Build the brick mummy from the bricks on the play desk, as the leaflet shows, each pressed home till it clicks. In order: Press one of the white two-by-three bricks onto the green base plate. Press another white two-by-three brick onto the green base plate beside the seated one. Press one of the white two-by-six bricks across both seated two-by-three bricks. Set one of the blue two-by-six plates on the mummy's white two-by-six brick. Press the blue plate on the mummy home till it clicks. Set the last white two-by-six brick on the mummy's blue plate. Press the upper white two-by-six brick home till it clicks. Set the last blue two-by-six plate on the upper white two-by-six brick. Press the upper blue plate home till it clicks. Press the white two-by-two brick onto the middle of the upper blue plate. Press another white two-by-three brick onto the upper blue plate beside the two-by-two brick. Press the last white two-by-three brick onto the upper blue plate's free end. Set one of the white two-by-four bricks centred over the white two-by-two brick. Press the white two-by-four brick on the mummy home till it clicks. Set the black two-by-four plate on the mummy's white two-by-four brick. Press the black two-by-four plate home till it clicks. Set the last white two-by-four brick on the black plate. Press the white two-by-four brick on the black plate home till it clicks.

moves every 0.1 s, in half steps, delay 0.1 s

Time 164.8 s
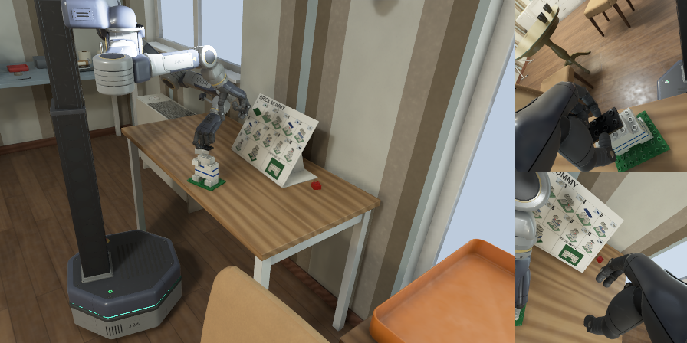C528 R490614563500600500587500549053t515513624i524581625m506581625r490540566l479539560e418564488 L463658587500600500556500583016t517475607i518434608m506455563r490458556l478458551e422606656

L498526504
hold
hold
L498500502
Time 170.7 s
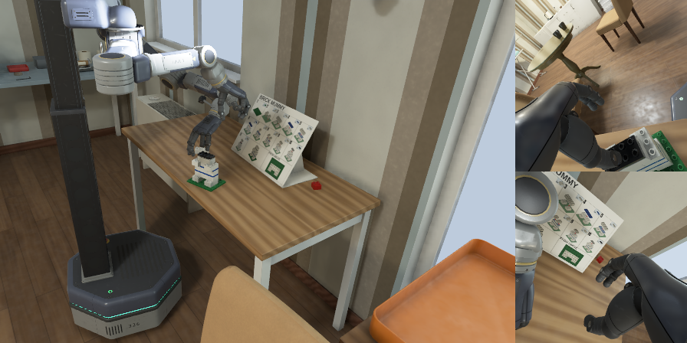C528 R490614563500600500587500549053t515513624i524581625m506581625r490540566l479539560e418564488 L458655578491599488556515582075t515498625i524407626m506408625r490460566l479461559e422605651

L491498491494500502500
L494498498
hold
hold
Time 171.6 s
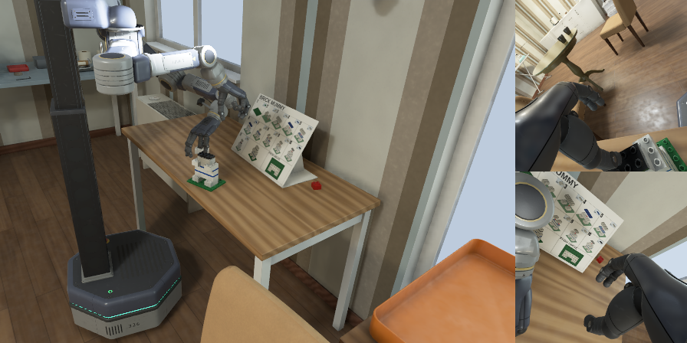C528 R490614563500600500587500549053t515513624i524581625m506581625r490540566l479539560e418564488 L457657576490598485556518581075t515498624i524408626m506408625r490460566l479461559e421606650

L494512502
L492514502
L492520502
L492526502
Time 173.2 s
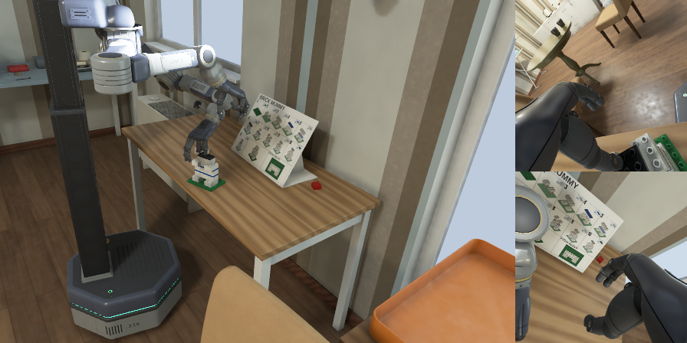C528 R489614563500600500587500549053t515513624i524581625m506581625r490540566l479539560e419564488 L456660575495599489556512582080t515503624i524408626m506408625r490460566l479461559e420607649

L495526512
L496514508t501491501
L496506506
L496498504t501493501
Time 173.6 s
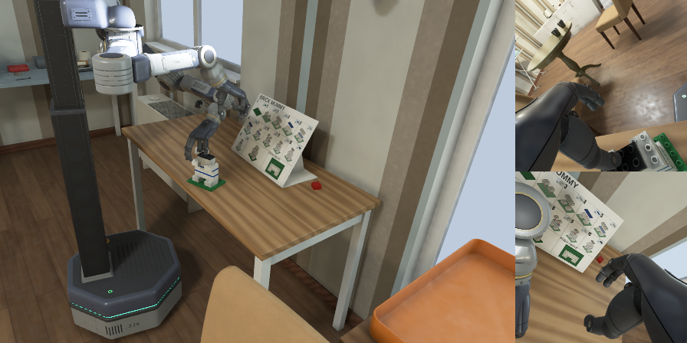C528 R490614563500600500587500549053t515513624i524581625m506581625r490540566l479539560e419564488 L457659576493599488556513582076t515499624i524408626m506408625r490460566l479461559e420607649

L496494502
L496488502t501496501
L496482502t501499500e506492506
L496480502t500504499
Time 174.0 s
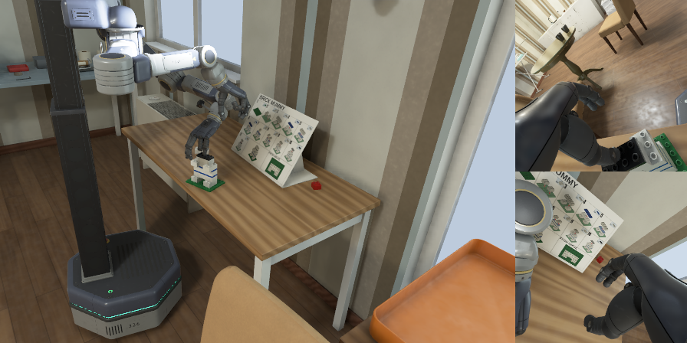C528 R490614563500600500587500549053t515513624i524581625m506581625r490540566l479539560e418564488 L457658576490598486556517581070t515493625i524408626m506408625r490460566l479461559e420607650

L498478502t499506499
L498476502
L498474502
L496482502
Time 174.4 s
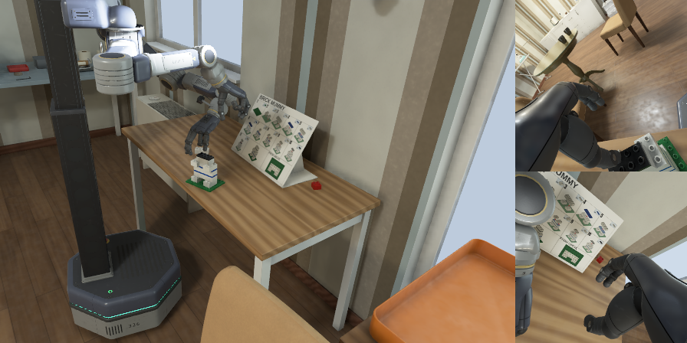C528 R490614563500600500587500549053t515513624i524581625m506581625r490540566l479539560e418564488 L457653576490598485556518581074t515497625i524408626m506408625r490460566l479461559e421606651

Lt500501500
hold
hold
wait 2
L496500500
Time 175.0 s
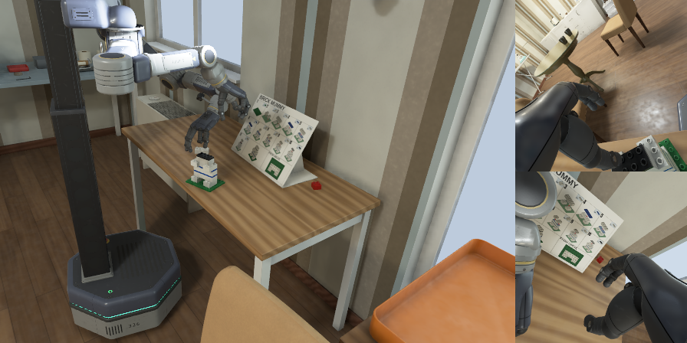C528 R490614563500600500587500549053t515513624i524581625m506581625r490540566l479539560e418564488 L457651576490598485556518581076t515499625i524408626m506408625r490460566l479461559e421606652

hold
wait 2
L494504526502496500500t500492500i500508500m500509500
L493510556502492498500t500489500i500511500m500511500
L489520587502486498500t500498500i500501500m500501500
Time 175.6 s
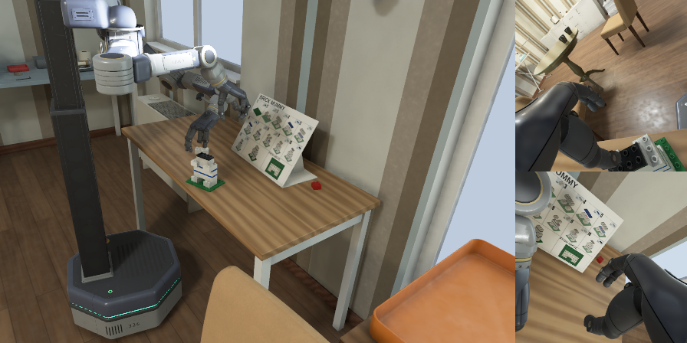C528 R490614563500600500587500549053t515513624i524581625m506581625r490540566l479539560e418564488 L457652580490598486554517582067t515495625i524412626m506413625r490460566l479461559e421607653

L485528607504482498500t501486499i500506500m500506499r500499498l500500499
L485534617506476496500t500497500i500503500m500503500r500499500l500500501e439548580
L485536619508474496500t500497500i500504500
L485536619510472497500t500493499i500504499m500504500l501500500
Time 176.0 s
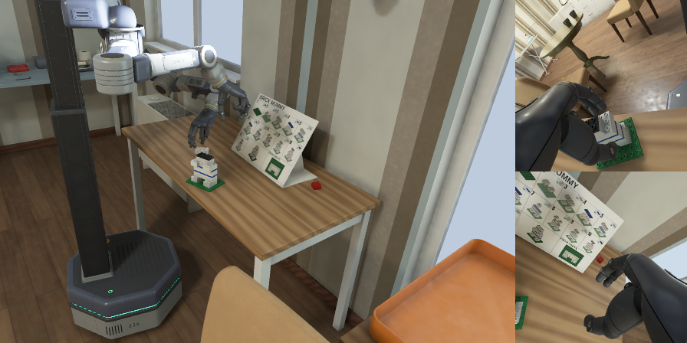C528 R490614563500600500587500549053t515513624i524581625m506581625r490540566l479539560e419564488 L454658603495599488541513590051t515485624i524419626m506419625r490459565l479461559e409617670

L487536619510472499500t500501500i500501500m500500501r500501500l501500500
L487536621508472498500m500499500l500500499
L487536621508472498500
L487536619510474499500
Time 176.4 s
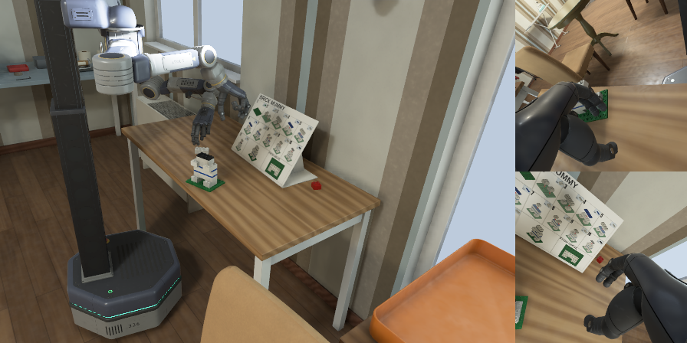C528 R490614563500600500587500549053t515513624i524581625m506581625r490540566l479539560e418564487 L452666630499600493520507598051t515486624i524420626m506419625r490460566l479461559e392626680

L487536617510476499500
L488534605508480500500l500500501
L491532586506486500500e475502515
L495534554504492500500
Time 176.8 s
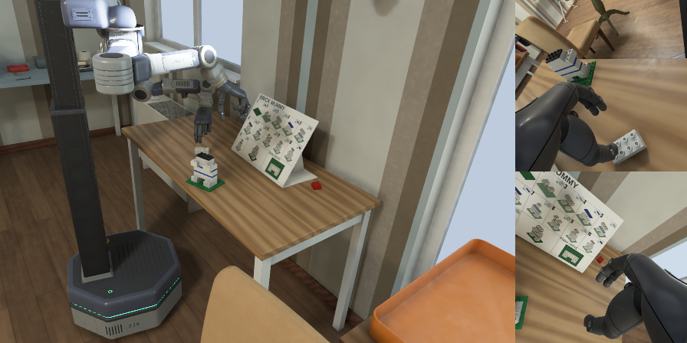C528 R490614563500600500587500549053t515513624i524581625m506581625r490540566l479539560e418564487 L449674654500600498504502600052t515487625i524420626m506419625r490460566l479461559e379629682

L496534526502494500500
L496522508
hold
L498500500
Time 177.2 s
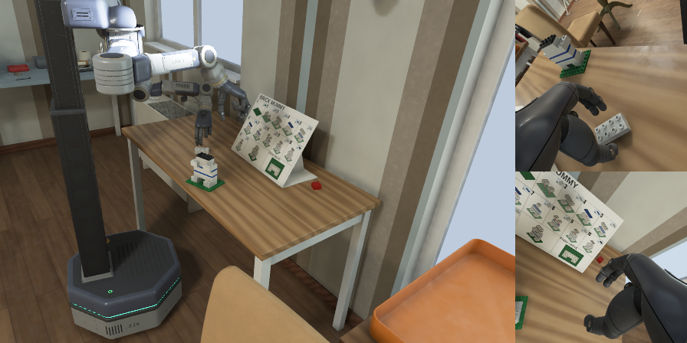C528 R490614563500600500587500549053t515513624i524581625m506581625r490540566l479539560e418564488 L449680659500600499500501600053t515487625i524420626m506419625r490460566l478461560e377630683

hold
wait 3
L500498500
hold
hold
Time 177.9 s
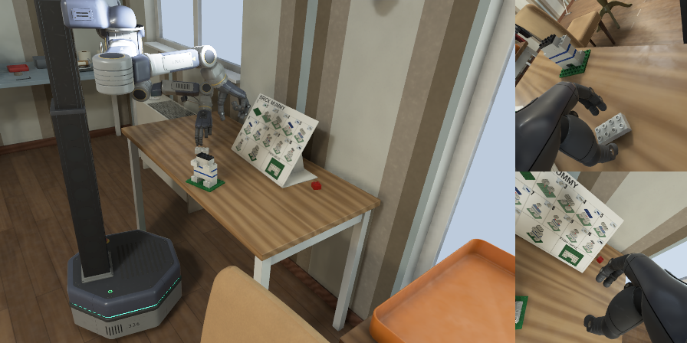C528 R490614563500600500587500549053t515513624i524581625m506581625r490540566l479539560e418564488 L449680659500600500500500600053t515487625i524420626m506419625r490460566l478461560e377630683

hold
L500506496t500495500i500505500m500505500
L504512492502502500500
L507514490t500495500i500505500m500505500
L505516490t500496500m500502500l500500499
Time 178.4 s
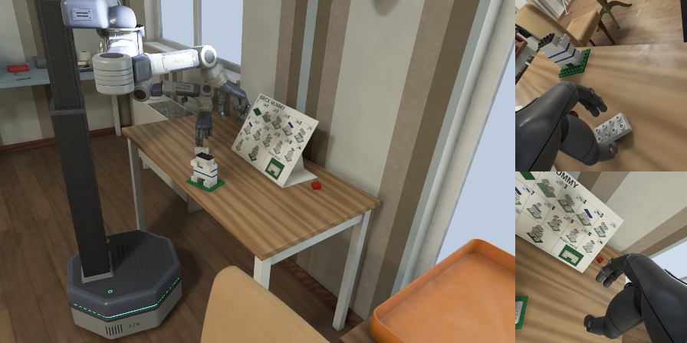C528 R490614563500600500587500549053t515513624i524581625m506581625r490540566l479539560e418564488 L450681658499600500501500600046t515484625i524423626m506423625r490460566l478461560e378629683

L500526494500500498500t501488498i500506499m500505499r500499498l501500498
L498534498t500499500i500500499m500501500r500499500l501500500
L498528500t500503500i500499500r500500501
L498516502l500500501
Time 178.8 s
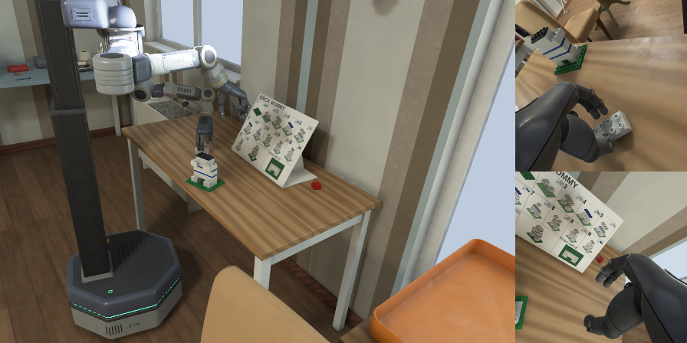C528 R490614563500600500587500549053t515513624i524581625m506581625r490540566l479539560e418564488 L451687657500600501501499600033t516475624i524428625m506427625r490460565l479461559e379630683

L498506502
hold
hold
Lt500495500i500504500m500504500
Lt500487500i500512500m500512500
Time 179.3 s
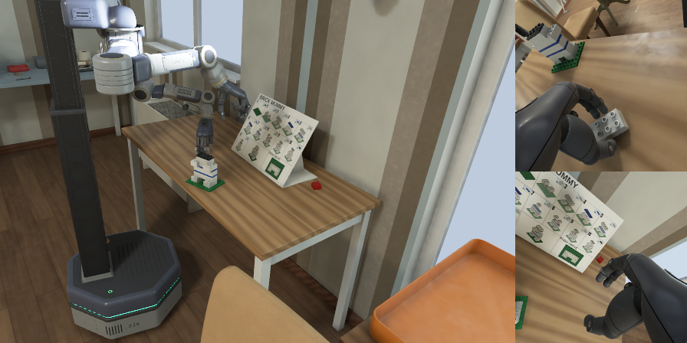C528 R490614563500600500587500549053t515513624i524581625m506581625r490540566l479539560e418564487 L451689657500600501501499600041t515482624i524425625m506426625r490460566l479461560e379630682

Li500512500
Lt500497500i500502500m500501500
Lt501489497i499503498m500502498r500500498l500500498
Lt502480494i499506497m499506496r500500497
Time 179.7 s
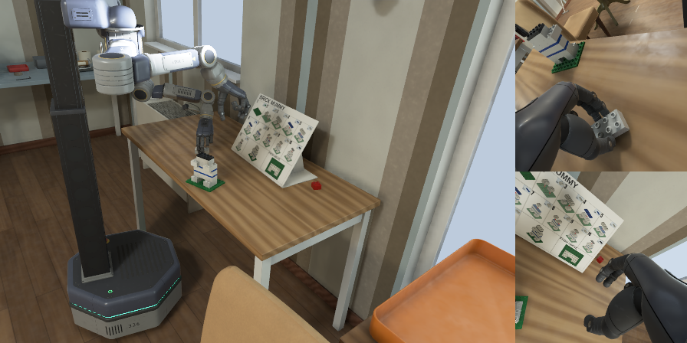C528 R490614563500600500587500549053t515513624i524581625m506581625r490540566l479539560e418564488 L451689657500600501501499600028t515476625i524433626m507433626r490460566l479461560e379630682

Lt502478493i499510497m499509496l501500497
Lm499510496r500500497
Lt501479493i498513497m500512496r500500497l501499497
Lr500500497
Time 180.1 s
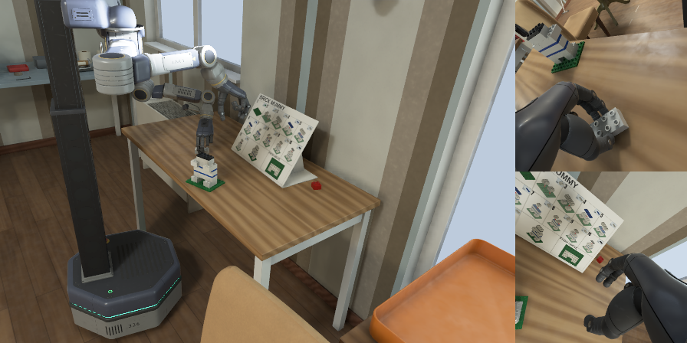C528 R490614563500600500587500549053t515513624i524581625m506581625r490540566l479539560e418564488 L451689657500600501501499600026t516473624i524431625m506431625r490460563l479461557e379630682

Lr500500497l500500498
L498494500r500500497l500500498
L498472500
L500444496t502478493r500499498l500499498
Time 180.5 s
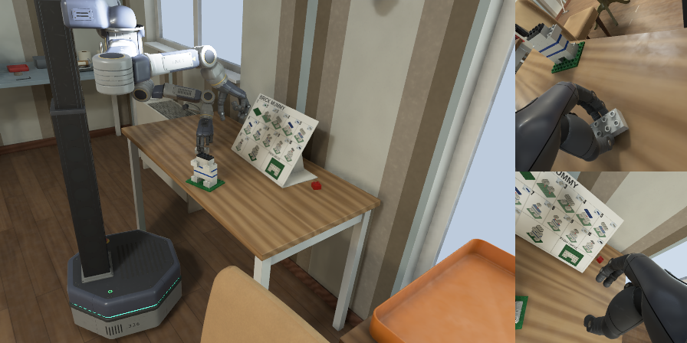C528 R490614563500600500587500549053t515513624i524581625m506581625r490540566l479539560e418564487 L451689657500600501501499600026t515473624i523432625m507432625r491460559l479460554e379630682

L506424468
L510416434
L513416413r499499499l500499499
L516420403500502500500
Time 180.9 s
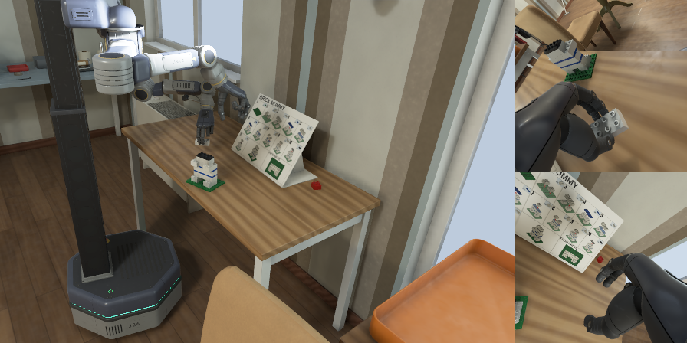C528 R490614563500600500587500549053t515513624i524581625m506581625r490540566l479539560e418564487 L452674649500600501501499600026t515473624i523432625m507432625r491459558l479459552e381629682

L516428397498510500500
L517436393498518500500r500499499e578466495
L519446389498532500500
L519458385498542500500
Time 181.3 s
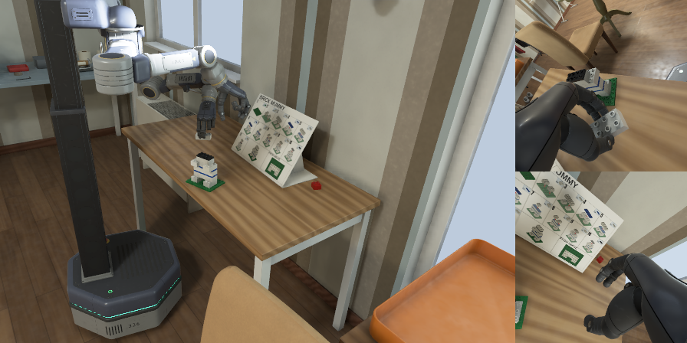C528 R490614563500600500587500549053t515513624i524581625m506581625r490540566l479539560e418564488 L456658627500600501508499600026t515473624i523432625m507432625r490459557l478459551e394624681

L519476379498548500500
L519488381498548500500
L517496393498540500500
L513504411498530498500
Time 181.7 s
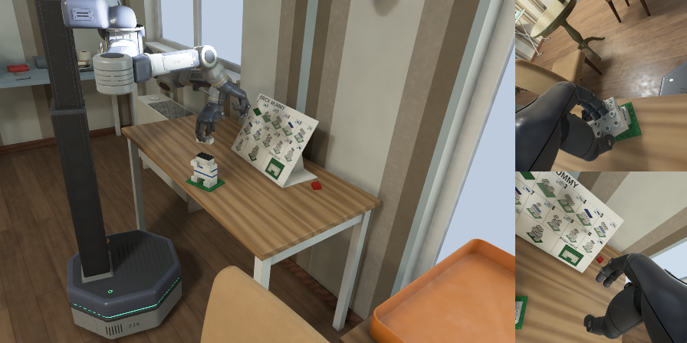C528 R490614563500600500587500549053t515513624i524581625m506581625r490540566l479539560e418564488 L461652601499600501541500591026t515473624i523432625m507432625r490458556l478459551e416612668

L508516442498520498500
L502522472500512498500
L500516492
L498506500498500500500
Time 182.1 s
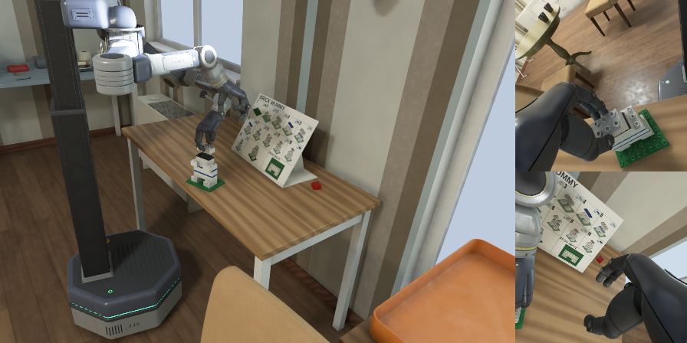C528 R490614563500600500587500549053t515513624i524581625m506581625r490540566l479539560e418564488 L464655587500600501556500583026t515473624i523432625m507432625r490458556l478459551e423604654

hold
hold
L494502498
L490506495502500500500
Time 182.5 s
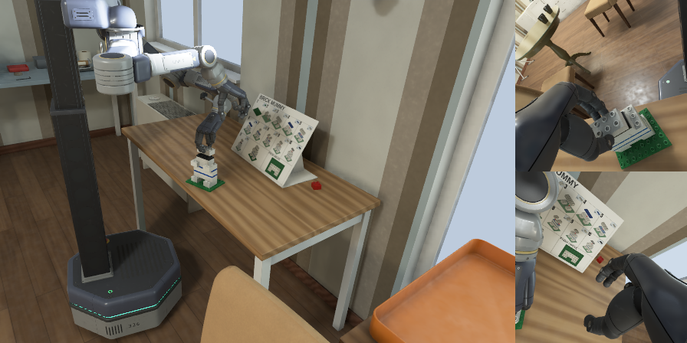C528 R490614563500600500587500549053t515513624i524581625m506581625r490540566l479539560e418564488 L464656586500600500556500583026t515473624i523432625m507432625r490458556l478459551e423604654

L492508498
L496508502
L498506502
L498504500
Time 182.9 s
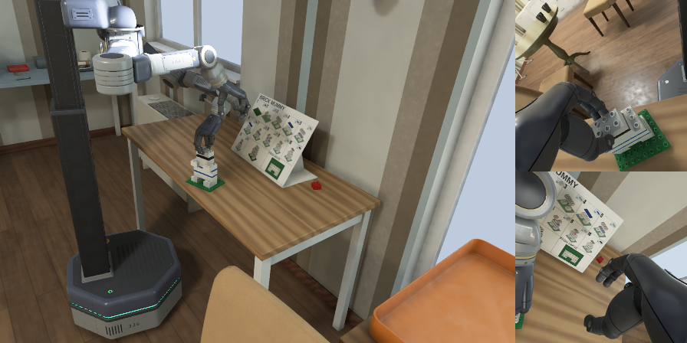C528 R490614563500600500587500549053t515513624i524581625m506581625r490540566l479539560e418564488 L463658586500600501556500583026t515473624i523432625m507432625r490458556l478459551e422605653

hold
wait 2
L498502500
hold
L498500500
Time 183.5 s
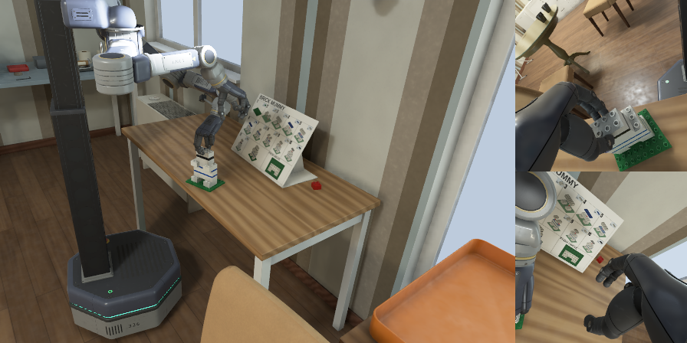C528 R490614563500600500587500549053t515513624i524581625m506581625r490540566l479539560e418564488 L463658585500600501556500583026t515473624i523432625m507432625r490458556l478459551e422604653

L498500500
L500500498
hold
L498502500
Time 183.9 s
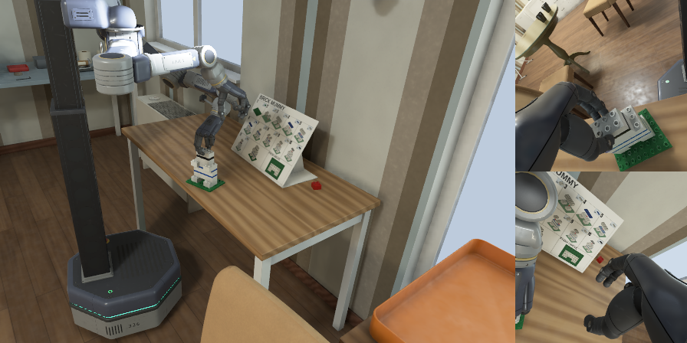C528 R490614563500600500587500549053t515513624i524581625m506581625r490540566l479539560e418564488 L463658585500600501556500583026t515473624i523432625m507432625r490458556l478459551e423604652

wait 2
L498500502t501489498i500506499m499505499
L498498502t500501500i500501500m500501500
Lt500502500i500499500m500499500
Lt500502500i499497500m500497500
Lt500503500i500496500m500496500
hold
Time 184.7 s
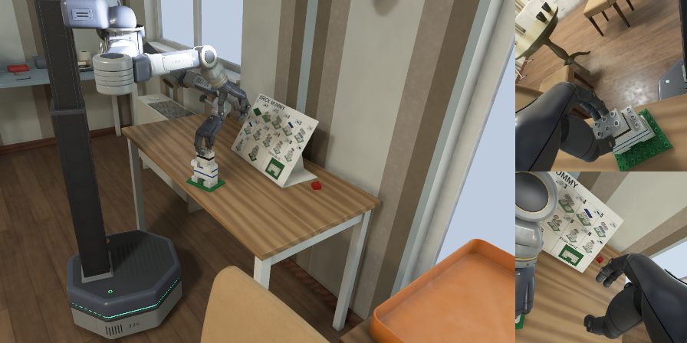C528 R490614563500600500587500549053t515513624i524581625m506581625r490540566l479539560e418564488 L463658585500600501556500583031t515476624i523431626m507431625r490458556l478459551e423604652

Lm500499500r500501502l500501502
L496496500r500501504
L496488500t500501500m500499500l500502505
L496480500r500501506l500501503
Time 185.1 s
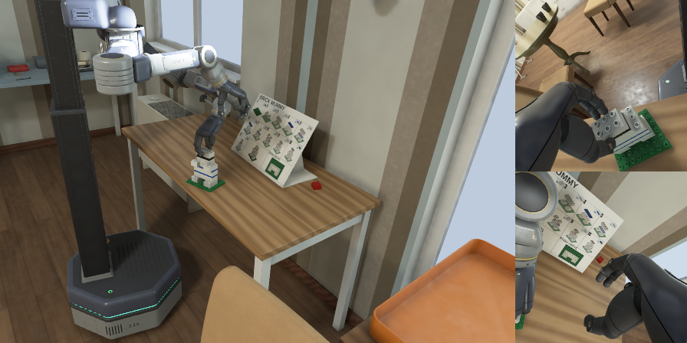C528 R490614563500600500587500549053t515513624i524581625m506581625r490540566l479539560e418564488 L463658585500600501556500583036t515478624i524428626m506428625r490459558l478459553e423604652

L496476500
L494476496r500500504l501500502
L487482485r500500502
L479490475r500500502
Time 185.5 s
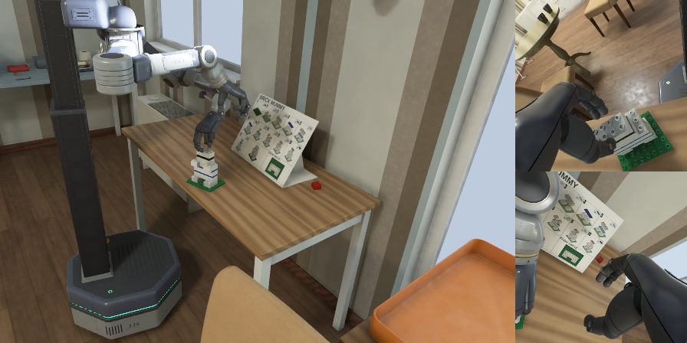C528 R490614563500600500587500549053t515513624i524581625m506581625r490540566l479539560e418564488 L463654584500600501556500583037t515479624i524428626m507427625r490460564l478461556e423604653

L478498473l500500502
L481498477
L487498487
L494500498l500500501
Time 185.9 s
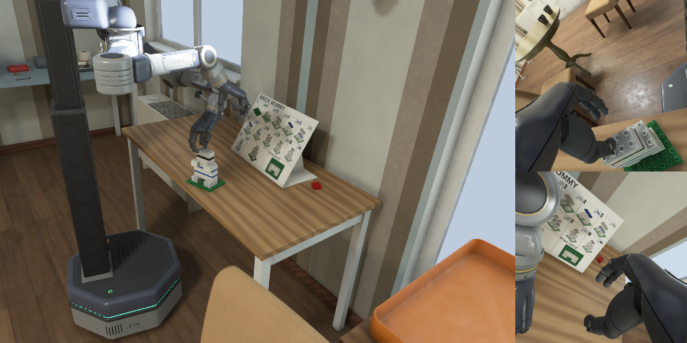C528 R490614563500600500587500549053t515513624i524581625m506581625r490540566l479539560e418564488 L459652579500600501556500583037t515479624i524428626m507427625r490460566l479461559e422604651

hold
hold
L500498504
L500500506
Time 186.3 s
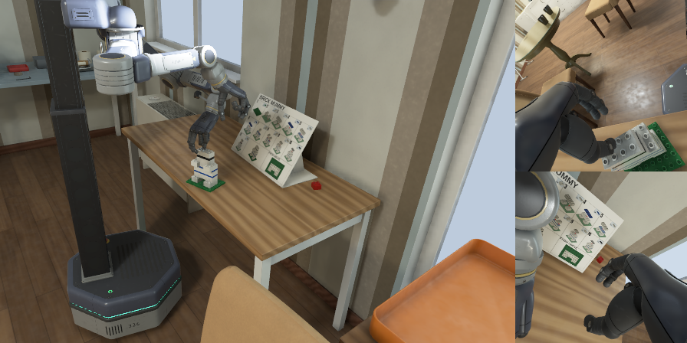C528 R490614563500600500587500549053t515513624i524581625m506581625r490540566l479539560e419564488 L459653578500600501556500583037t515479624i524428626m507427625r490460566l478461559e422604650

L500506506
L498514504e502498502
L496516502
L496512502
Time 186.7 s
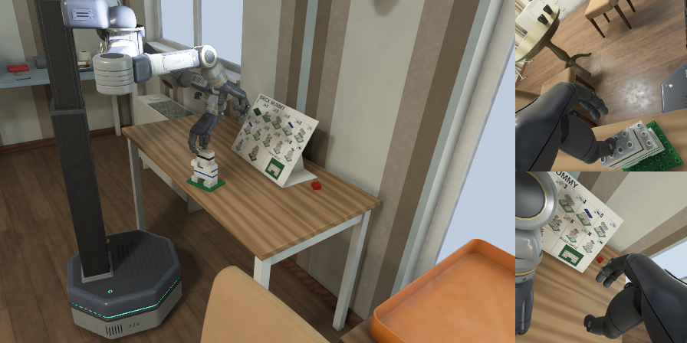C528 R490614563500600500587500549053t515513624i524581625m506581625r490540566l479539560e418564488 L459654579500600501556500583037t515479624i524428626m507427625r490460566l478461559e422604651

L494512502
L494516502
L494522502
L494526504
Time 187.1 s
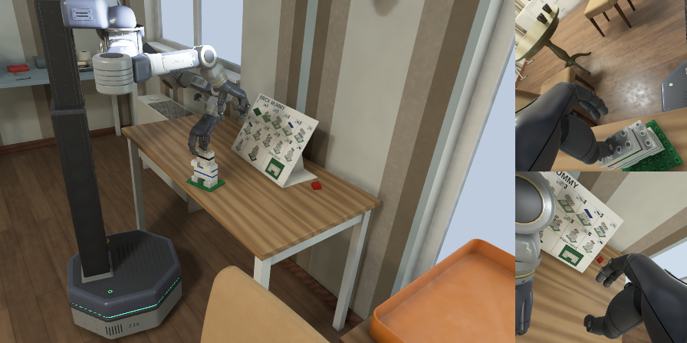C528 R489614563500600500587500549053t515513624i524581625m506581625r490540566l479539560e419564488 L459655579500600501556499583037t515479624i524428626m507427625r490460566l478461559e422604651

L494530504
L492532504
L492536506
L490542507t500498501
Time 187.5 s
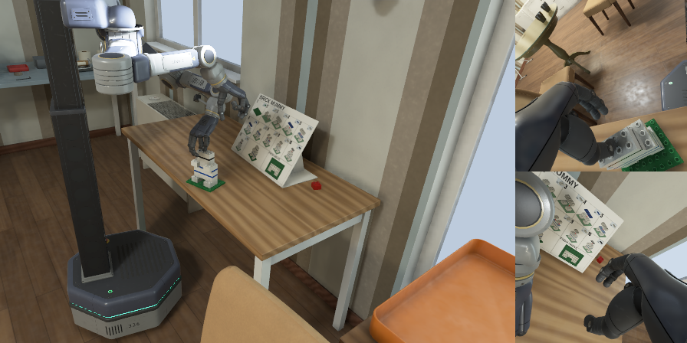C528 R489614563500600500587500549053t515513624i524581625m506581625r490540566l479539560e419564488 L459656579501600501556498583038t515481624i524428626m507427625r490460566l478461559e422605651

L490546507
L490552507
Lt500497502
Lt500496502
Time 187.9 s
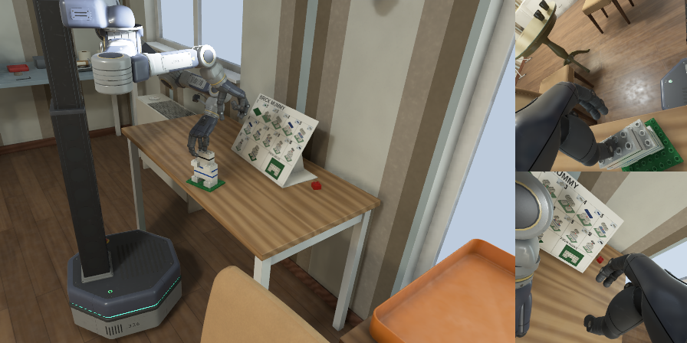C528 R489614563500600500587500549053t515513624i524581625m506581625r490540566l479539560e419564488 L459656579503600502556497583039t515481624i524428626m507427625r490460566l478461559e422605650

L491552509496500508500
L491552509
L491550509t501495501
L493540510
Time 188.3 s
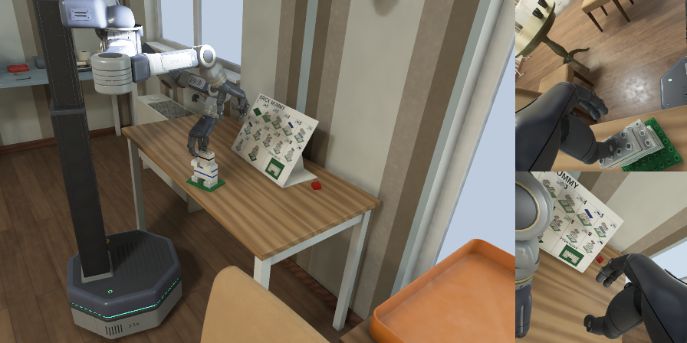C528 R489614563500600500587500549053t515513624i524581625m506581625r490540566l479539560e419564488 L459656579504600503556495583039t514481625i524428626m507427625r490460566l478461559e422605651

L496528508t501494501
L498518506
L496508506
L496502504
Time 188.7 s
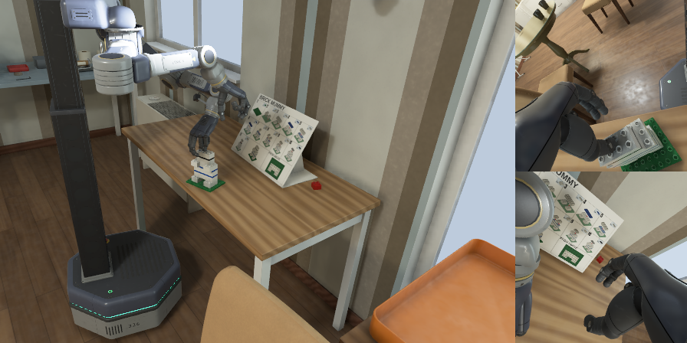C528 R490614563500600500587500549053t515513624i524581625m506581625r490540566l479539560e419564488 L459656579502600503556497583036t515478625i524428626m507427625r490460566l478461559e422605651

L496496502
L496490502t501498499
L494482502t501499499
L488470501t500502499
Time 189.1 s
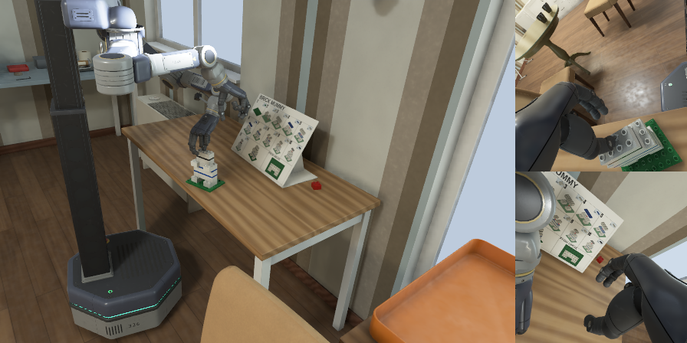C528 R490614563500600500587500549053t515513624i524581625m506581625r490540566l479539560e418564488 L459655579500600501556499583033t515475625i524428626m507427625r490460566l478461559e422605651

L476460499t500504500
L450454497t499503500
L424452495e484522529
L410454495e480524529
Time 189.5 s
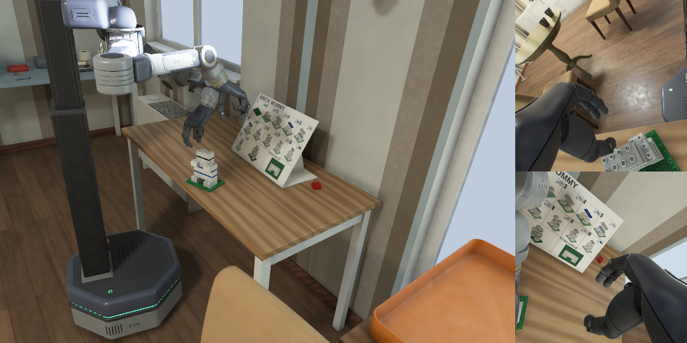C528 R490614563500600500587500549053t515513624i524581625m506581625r490540566l479539560e418564488 L452646579500600501556500583036t515478625i524428626m507427625r490460566l478461559e421607654

L408456494
L418460495
L432466496
L450476497
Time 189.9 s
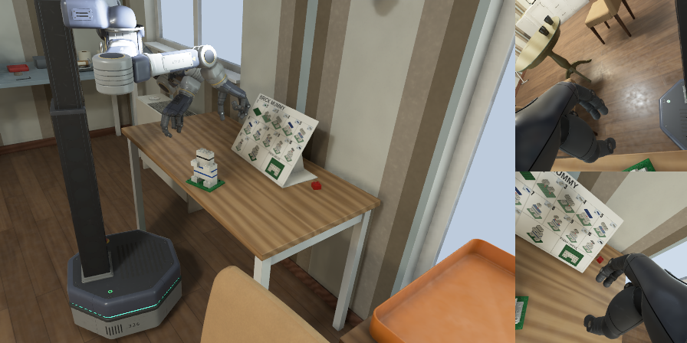C528 R490614563500600500587500549053t515513624i524581625m506581625r490540566l479539560e418564488 L434636577500600501556499583036t515479625i524428626m507427625r490460566l478461559e417612659

L464486498
L480494501
L492498502498500500500
hold
